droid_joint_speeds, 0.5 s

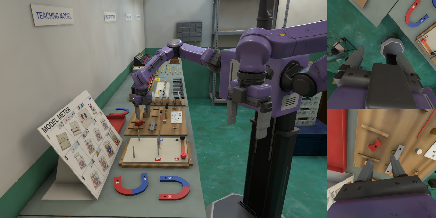R joints 129 70 35 107 -59 -82 -35, 462 -380 67, 0 1 -100, -100 3 0, 50. L joints 161 49 26 105 -22 -98 59, 464 315 277, 0 0 -100, 0 -100 0, 94. Torso joints 728. Base. Camera 947 730 558, -45 -82 -35, -87 49 -2

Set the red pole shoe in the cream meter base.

[-0.10, 0.04, 0.05, -0.14, -0.03, 0.03, -0.70, 0.47, 0.00, 0.00, 0.00, 0.00, 0.00, 0.00, 0.00, 0.00, 0.000, 0.000, 0.000, 0.000]
